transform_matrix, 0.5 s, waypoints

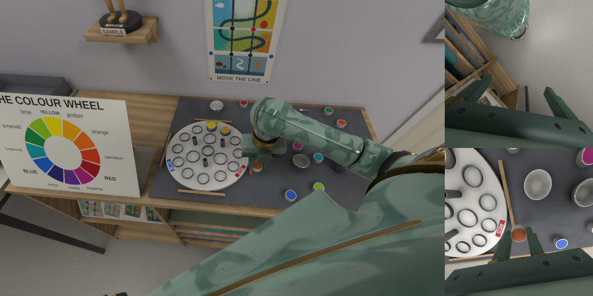R 324 -286 892, 0 1 -100, -52 -85 0, 30. L 223 275 706, 10 -2 -99, -16 99 -4, 110. Base. Head -30 55. Camera 107 -36 1427, 50 -29 -82, -50 -87 0
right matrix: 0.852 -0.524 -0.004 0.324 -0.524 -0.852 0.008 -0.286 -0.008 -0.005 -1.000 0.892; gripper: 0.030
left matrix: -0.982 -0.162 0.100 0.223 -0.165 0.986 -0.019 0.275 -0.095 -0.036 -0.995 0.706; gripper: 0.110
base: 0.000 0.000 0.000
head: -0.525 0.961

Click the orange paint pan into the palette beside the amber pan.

right matrix: 0.801 -0.598 -0.004 0.441 -0.598 -0.801 0.011 -0.295 -0.010 -0.006 -1.000 0.904; gripper: 0.020
left matrix: -0.982 -0.162 0.100 0.223 -0.164 0.986 -0.020 0.275 -0.095 -0.036 -0.995 0.705
head: -0.523 0.961
